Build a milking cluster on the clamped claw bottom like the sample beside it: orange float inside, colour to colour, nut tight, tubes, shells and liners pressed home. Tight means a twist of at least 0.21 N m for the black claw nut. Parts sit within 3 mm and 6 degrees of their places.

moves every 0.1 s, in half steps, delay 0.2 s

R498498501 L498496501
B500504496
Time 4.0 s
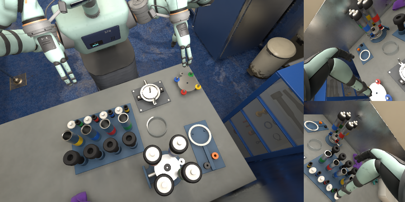C565 R433604327500600500542500409081t513490603i518589604m503590605e355591339 L521621355500600500458500591081t513510603i518411604m503410605e552612429

B501516485
B502530471
B503543459
B504552451
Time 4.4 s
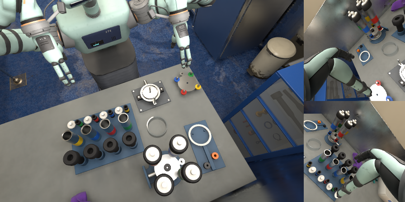C565 R432604329500600500536500407081t513490603i518589604m503590605e357591345 L522621351500600500464500593081t513510603i518411604m503410605e557612425

B505557447
B505557447
R496498500 L496498500 B504552451
B504543458
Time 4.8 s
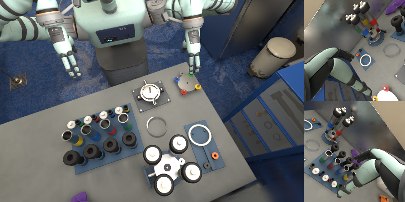C565 R439604336500600500521500402081t513490603i518589604m503590605e364591363 L531621344500600500479500598081t513510603i518411604m503410605e574612411

B503531469
B501517484
hold
hold
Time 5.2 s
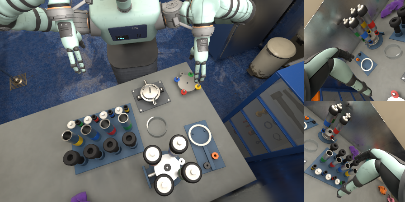C565 R441604338500600500513500401081t513490603i518589604m503590605e369591373 L534621339499600500487500599081t513510603i518411604m503410605e584611400

hold
hold
hold
hold
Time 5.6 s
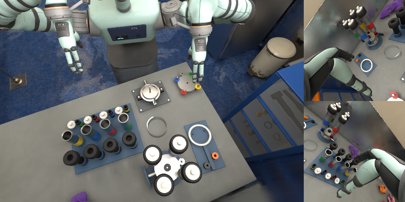C565 R440604338500600500513500401081t513490603i518589604m503590605e370591373 L532621339500600500487500599081t513510603i518411604m503410605e584612401

hold
hold
hold
hold
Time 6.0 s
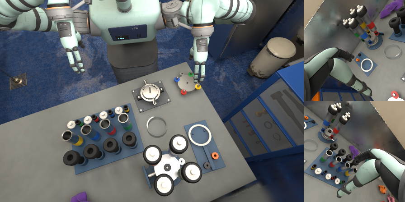C565 R440604338500600500513500401081t513490603i518589604m503590605e370591373 L533621339500600500487500599081t513510603i518411604m503410605e584612401

Li501500500m501500500
Li502500500
Lm502500500
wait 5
R501498502
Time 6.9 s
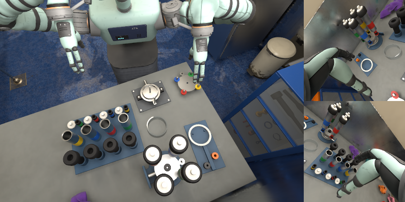C565 R440604338500600500513500401081t513490603i518589604m503590605e370591373 L533621339500600500487500599081t513510603i520411604m506410605e584612401

R504500502501496497500
R508502502501494494500
R514506503502492492500e498506497
R521508503504488488500e494506499
R526510508507484484500e494512494
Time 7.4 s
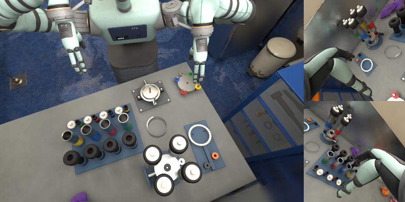C565 R443605338505600502519501402081t513490603i518589604m503590605e369591372 L533621339500600500487500599081t513510603i520411604m506410605e584612401

R532510511508482479500e492516491
R540510515509480473500e490518492
R546508521512478467500e489518493
R552502527516478462500e488522491
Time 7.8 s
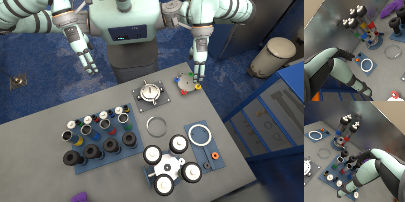C565 R451608340518598509531503405081t513490603i518589604m503590605e368594371 L533621339500600500487500599081t513510603i520411604m506410605e584612401

R555494532521480454500e488522491
R556486538526482446500e486526492
R554472542531484441500e484526493
R550456542539486434500e484528493
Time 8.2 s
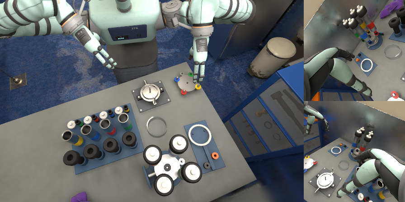C565 R464607348546584528546504411081t513490603i518589604m503590605e365598370 L533621339500600500487500599081t513510603i520411604m506410605e584612401

R542438537546492429500e482528494
R530426526552498425500e482530494
R514414508559502421500e480530498
R494406487565508419500e480532498
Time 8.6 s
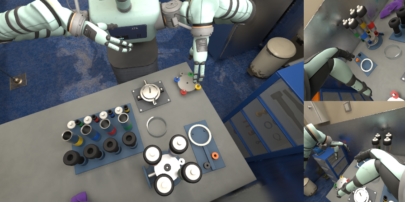C565 R475590356579529554555507417081t513490603i518589604m503590605e361603370 L533621339500600500487500599081t513510603i520411604m506410605e584611401

R476406461572516418500e482534497
R457410438580522417500
R435420413595522415500
R416436395616516409500e491524496
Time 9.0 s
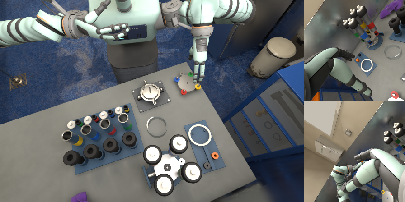C565 R470571347581460542553520418081t513490603i518589604m503590605e357609370 L533621339500600500487500599081t513510603i520411604m506410605e584612401

R412460388632504406500e498522489
R422482398639488405500e506514487
R442500418635476402500e511508484
R462514439628468402500e513506483
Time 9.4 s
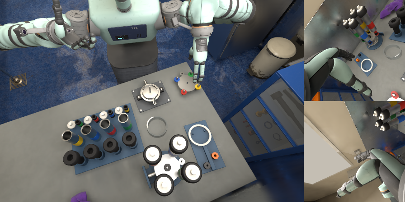C565 R451560322533411469575545451081t513490603i518589604m503590605e355612370 L533621339500600500487500599081t513510603i520411604m506410605e584612401

R477524460620468402500e515498486
R488538472615472405500
R494550483613478409500
R493562493610488415500
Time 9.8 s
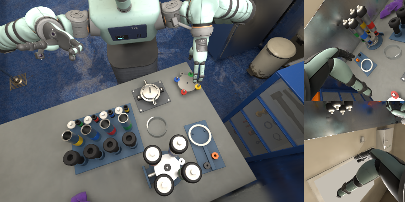C565 R444568308498464407600499498081t513490603i518589604m503590605e358613367 L533621339500600500487500599081t513510603i520411604m506410605e584612401

R491576501609498425500
R486586511606508436500e505508492
R480592522599518448500e504514491
R475594527593524461500e500512496
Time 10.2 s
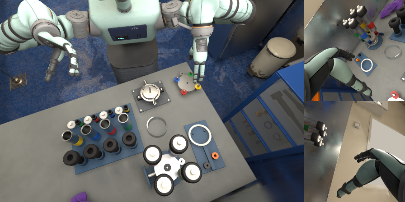C565 R442588308503546411584451477081t513490603i518589604m503590605e358614366 L533621339500600500487500599081t513510603i520411604m506410605e584612401

R471588532585528473500e498512497
R469578538574528482500e500512496
R470566542563526492500e499508498
R471554541553524495500e497508499
